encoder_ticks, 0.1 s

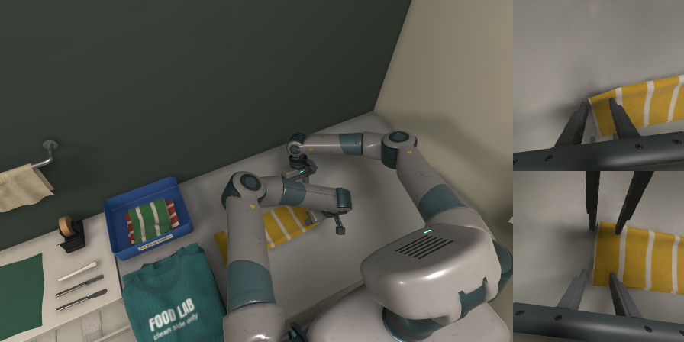R joints 75 27 -96 74 -84 84 -135, 613 -171 30, -31 6 -95, -1 100 7, 45. L joints 85 -14 -118 91 -113 74 113, 501 -171 30, 31 7 -95, 0 100 7, 45. Torso joints 785. Base. Camera 47 241 1119, 56 -23 -79, -42 -91 -4
2902,2359,958,2893,1093,3001,511,45,3017,1891,707,3087,765,2884,3338,45,785,0,0,2048

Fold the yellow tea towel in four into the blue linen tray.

2894,2358,955,2893,1088,2994,512,45,3009,1891,702,3076,760,2879,3333,45,785,0,0,2048
